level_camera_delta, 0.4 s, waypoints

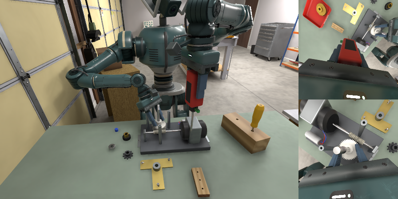R 14 435 564, 38 86 -35, -69 1 -73, 42. L 124 207 406, 0 100 -1, -28 1 96, 42. Base. Camera 526, -3 49 87, 100 6 0

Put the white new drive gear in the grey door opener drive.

R499402501 L500499500500500500490
